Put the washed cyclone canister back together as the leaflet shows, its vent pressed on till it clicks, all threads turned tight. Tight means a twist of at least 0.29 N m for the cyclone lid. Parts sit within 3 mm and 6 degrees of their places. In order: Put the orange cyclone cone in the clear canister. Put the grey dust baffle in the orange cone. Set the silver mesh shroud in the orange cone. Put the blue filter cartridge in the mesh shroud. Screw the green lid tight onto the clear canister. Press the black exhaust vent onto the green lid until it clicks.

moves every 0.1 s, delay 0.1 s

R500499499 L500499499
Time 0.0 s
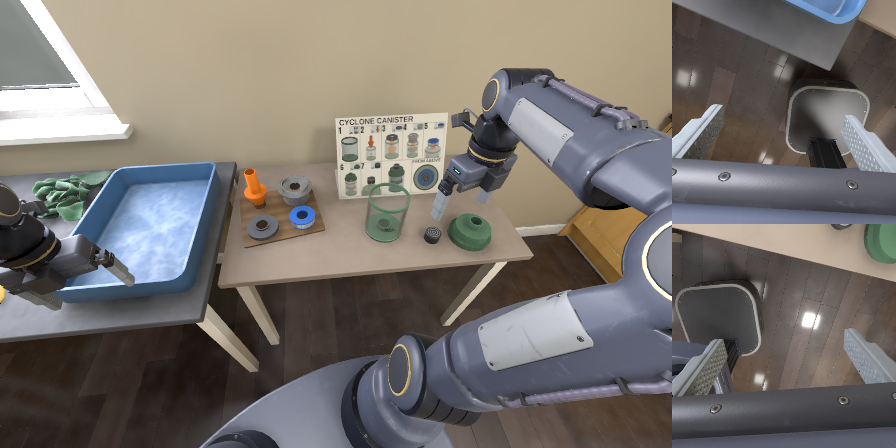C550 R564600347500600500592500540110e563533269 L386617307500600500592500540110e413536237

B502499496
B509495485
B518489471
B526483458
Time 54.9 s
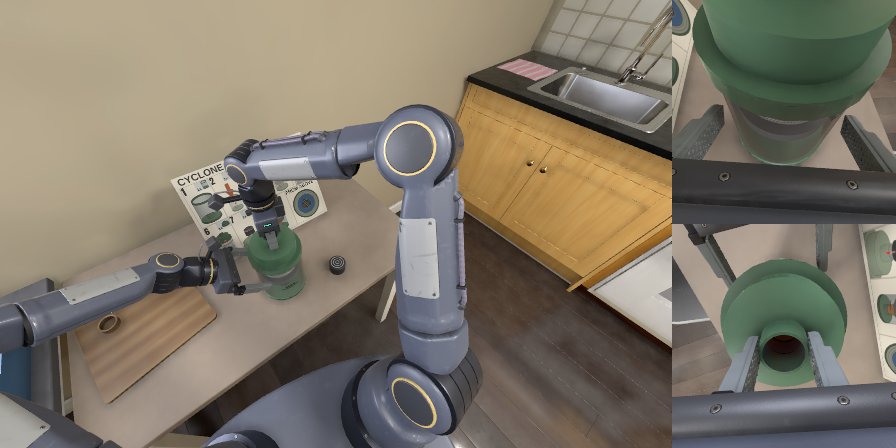C550 R460634352500600499483501599043e526546321 L449660346572557539548500412110e375584266

R501504502501555500500
R502504502500555500500
R502504502501555500500
R502505501501555500500
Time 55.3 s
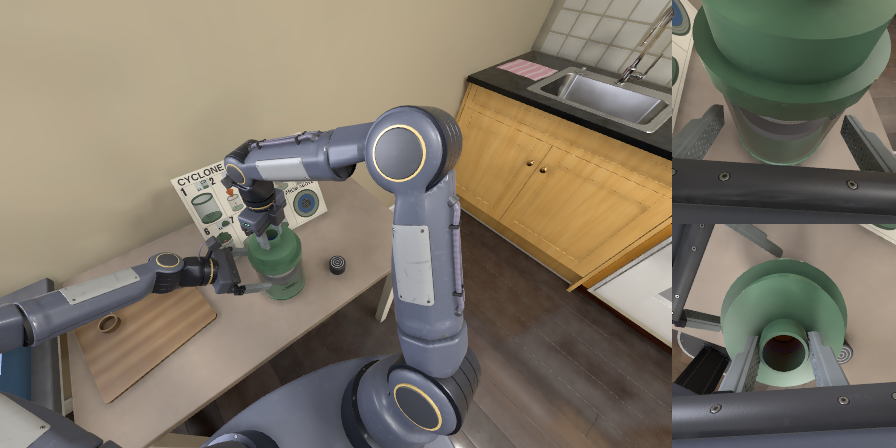C550 R460634352500600499560501580043e522544317 L449660347572557539548500412110e375584266

R502504501501554500500
R503504501501555500500
R503504501501555500500
R503504501501555500500
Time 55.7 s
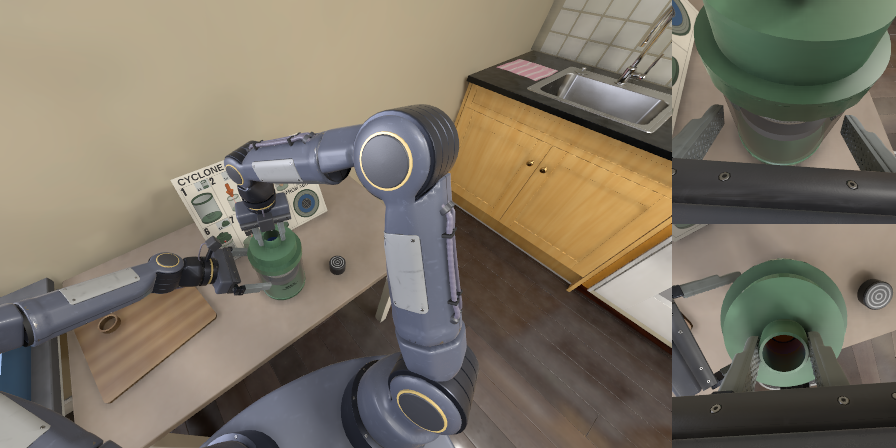C550 R460634352500600500599500513043e519542312 L449660346572557539548500412110e375584266

R502504501501555500500
R503504501501556500500
R503504501500556500500
R503504500500555500500
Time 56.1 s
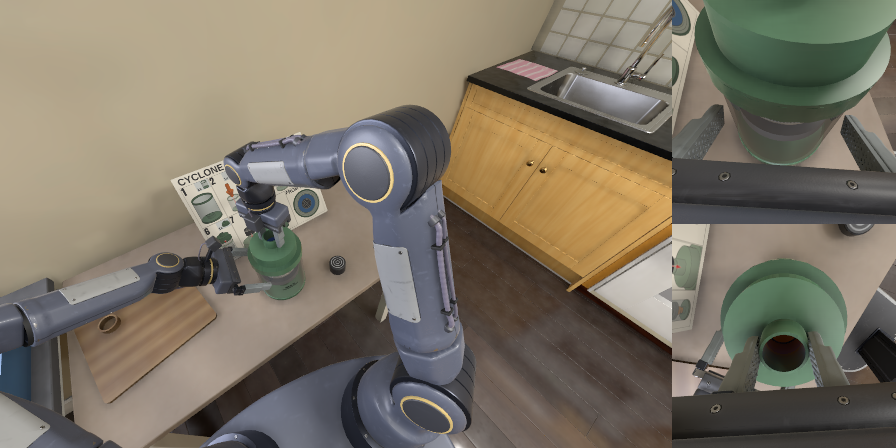C550 R460634352500600500571500430043e514541307 L449660346572557539548500412110e375584266

R502504500501553500500
R502502500501544500500
R503500500500533500513
R503500500501517500500e498500499
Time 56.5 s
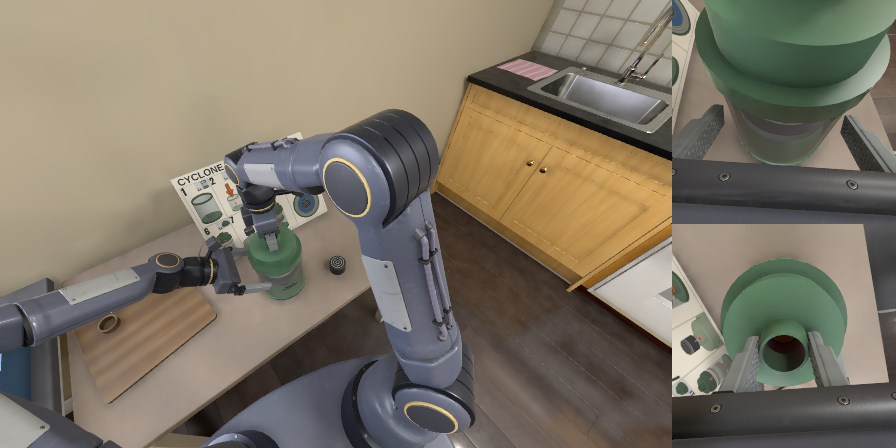C550 R460634351500600500525500403043e510540303 L449660346572557539548500412110e375584266

hold
hold
hold
hold
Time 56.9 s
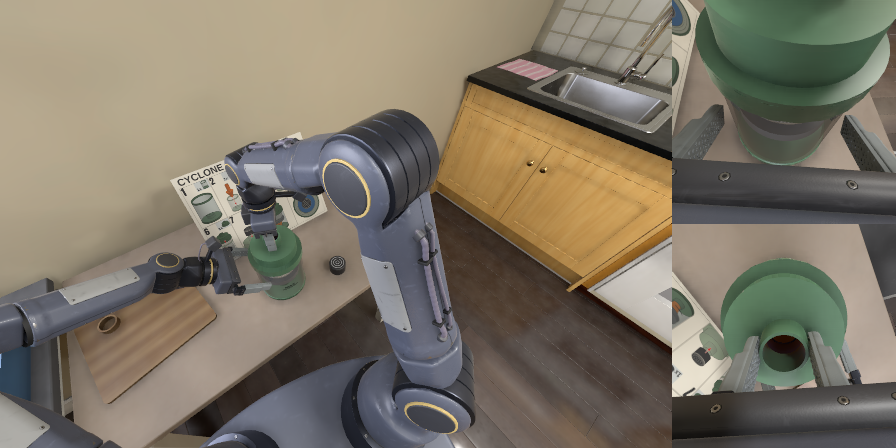C550 R460635351500600500520500402050e511540303 L449660346572557539548500412110e375584266

R501499499500500500500
L501499499
R501499499500499500500
R501500500501490500500
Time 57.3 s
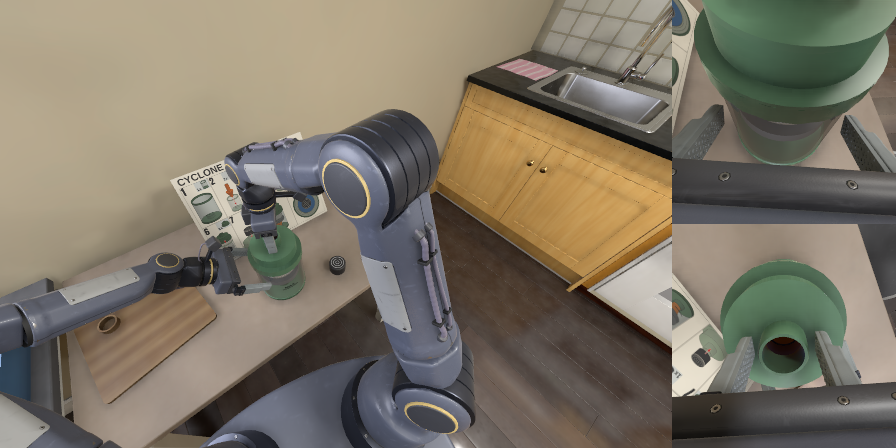C550 R460635351500600500521500402056e511540303 L449660346572557539548500412110e375584266

R501499500500480500500
R501499500500467500500
R502499500500458500500
R502500499500453500500
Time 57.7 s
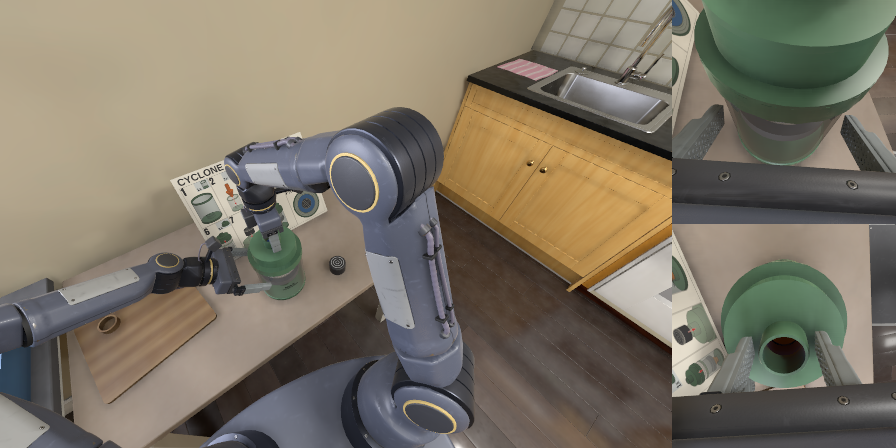C550 R460635352500600500562500421056e514540306 L449660346572557539548500412110e375584266

R501500499500454500500
R501500500500453500500
R501499500500453500500
R501499500500453500500
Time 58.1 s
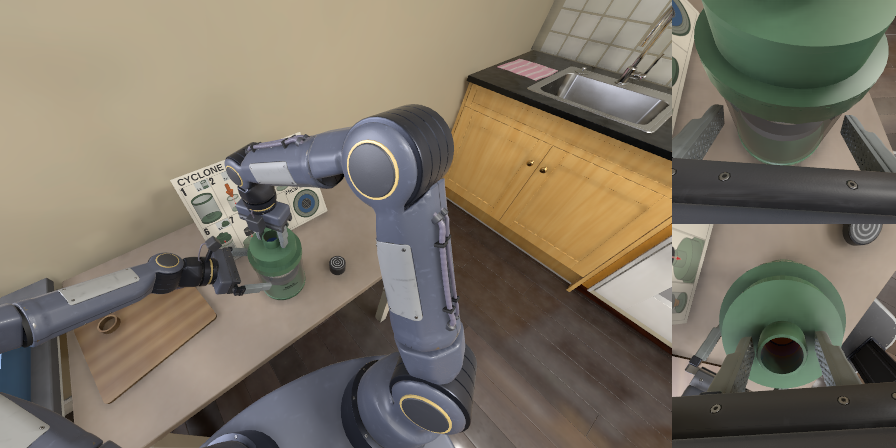C550 R460635352500600500598500480056e517541310 L449660346572557539548500412110e375584266

R501499500500453500500
R501500500500453500500
R501500500500455500500
R501499499500463500500
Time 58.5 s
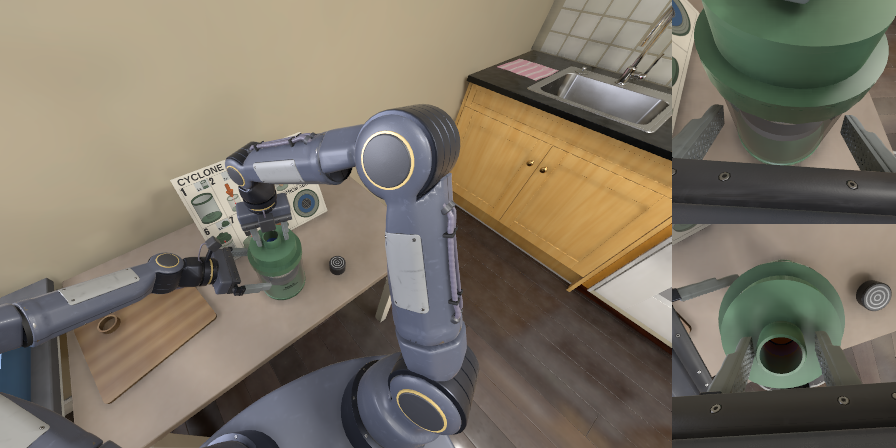C550 R460635352500600500589500546056e521543314 L449660346572557539548500412110e375584266

R500499499500472500479
R500500499500486500500
R501500500500495500500
hold
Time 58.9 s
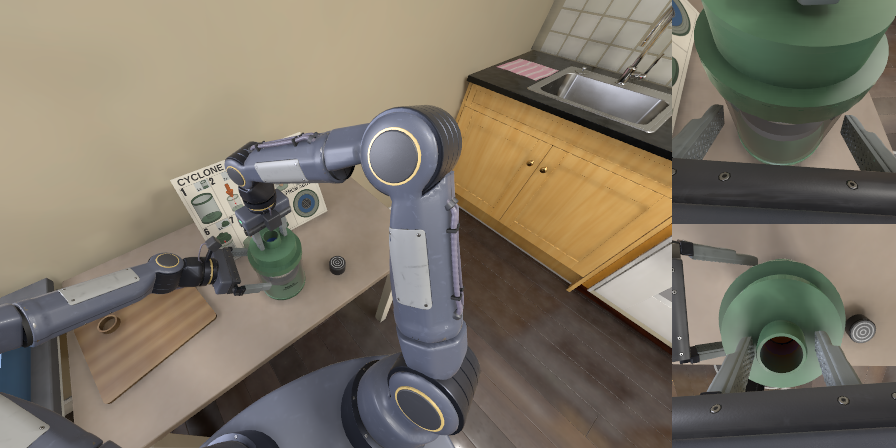C550 R460635352500600500573500568048e522543316 L449660346572557539548500412110e375584266

hold
hold
R501500500500502500500
R502501500500511500500 L504500501
R502502499500523500490 L507500503
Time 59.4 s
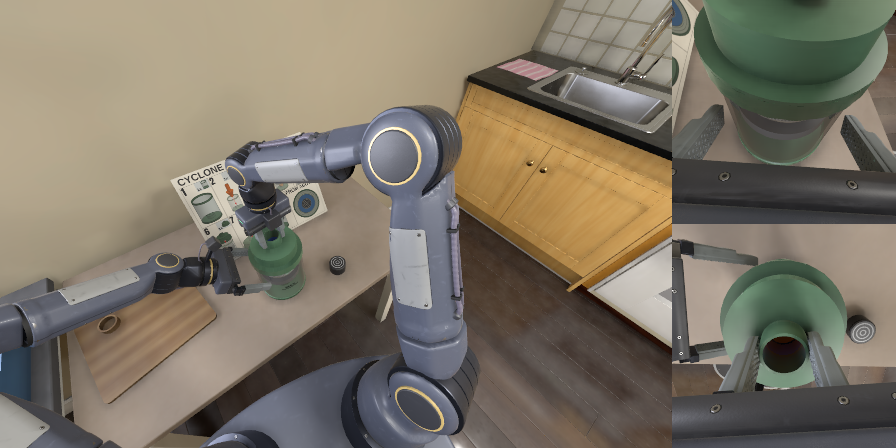C550 R460635352500600500577500563043e522543315 L450660346572557539548500412110e375584266

R502503499500537500500 L507499503
R502504499500547500500 L505499502
R501504499500551500500 L505499503
R501504499500552501500
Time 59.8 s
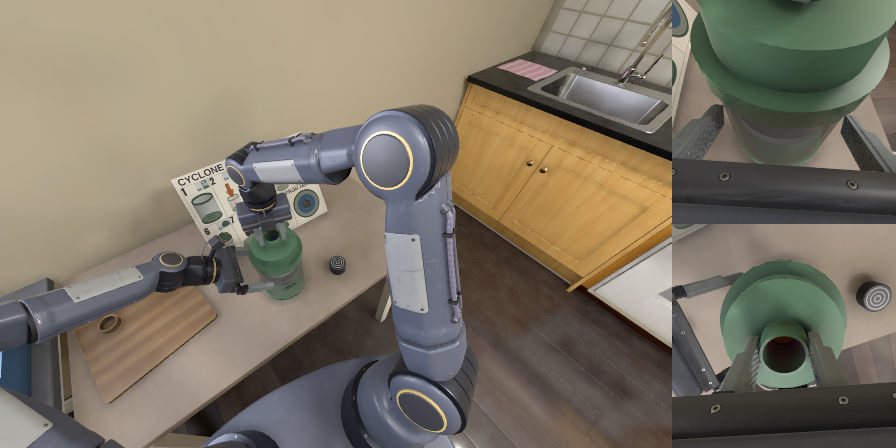C550 R460635352500600500600500505043e519542312 L451660347572558539547500412110e376584268

R501504498500552501500
R501504498501552501500
R501504498501542500500
R501504498501532500500
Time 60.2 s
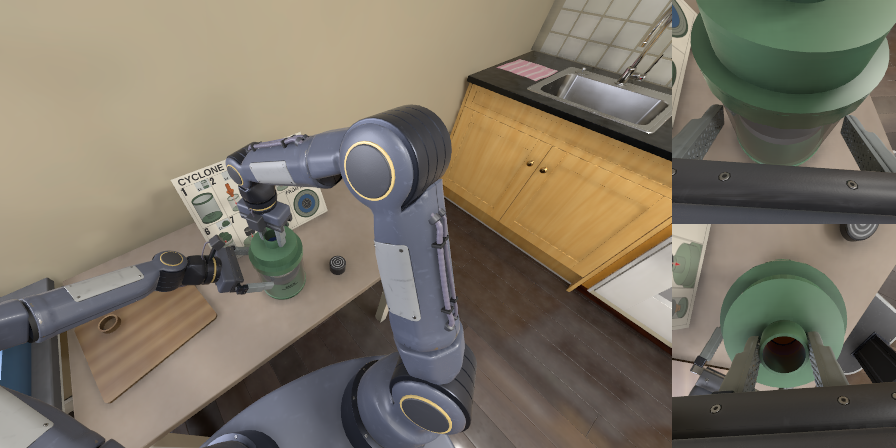C550 R460635352500600500580500439042e515541308 L451660347572558538547500412110e376584268

R501504498501528501500
R501504498501526501500
R500504498501527500500
R499503497501526501500
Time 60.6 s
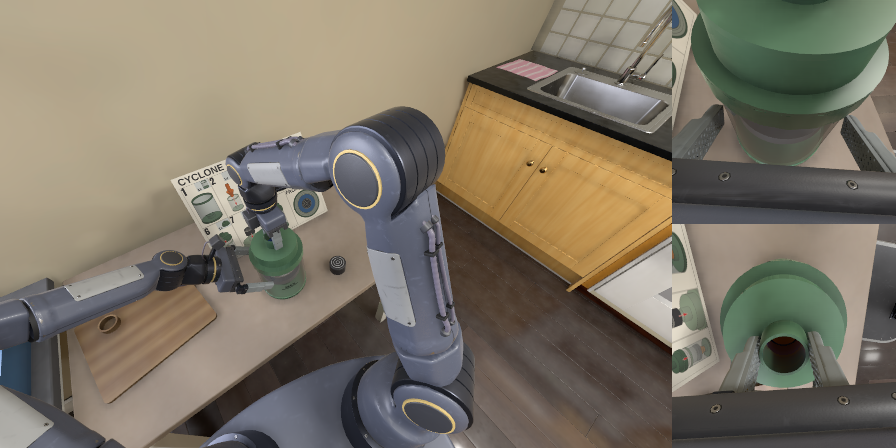C550 R460635352500600500555500417043e512540305 L451660347572558538546500411110e376584268

R499503498500518501500
L503499501
hold
hold
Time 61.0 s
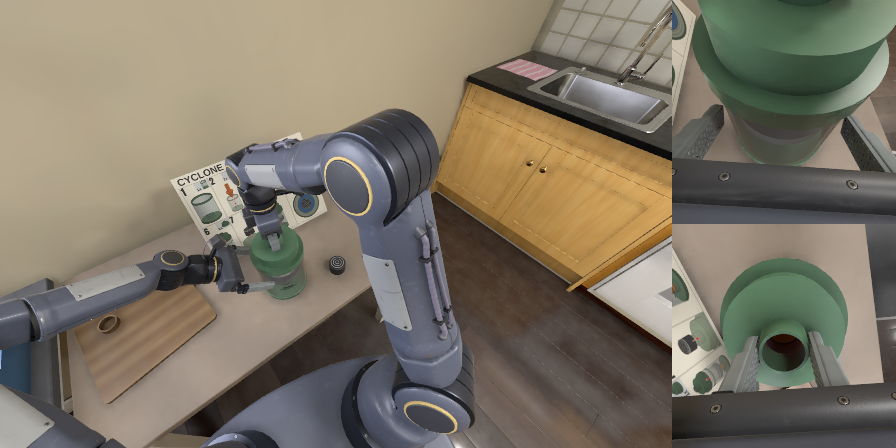C550 R460635352501600501539500408043e511540304 L451660347572557538546500411110e376584268

R499501498500501501500 L496499498
R499500498500500501521 L491499495
L492500495
L498499497
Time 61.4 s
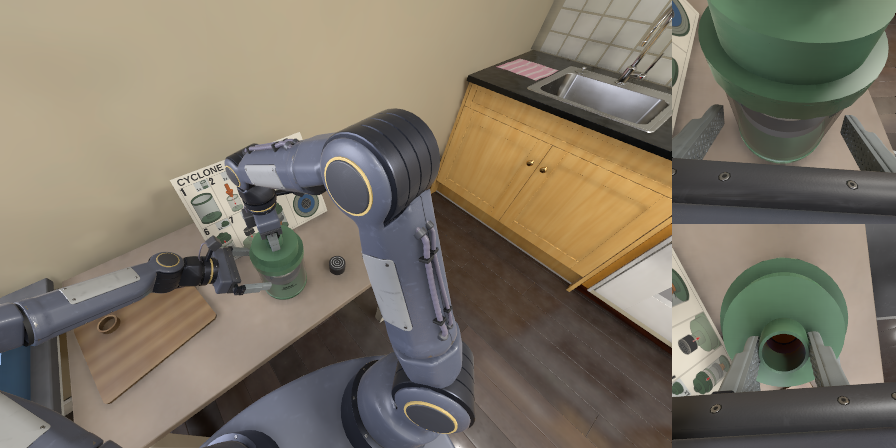C550 R460635352501600501539500408043e511540304 L449660346572557539547500412110e375584265

hold
hold
hold
R501497499 L499499499
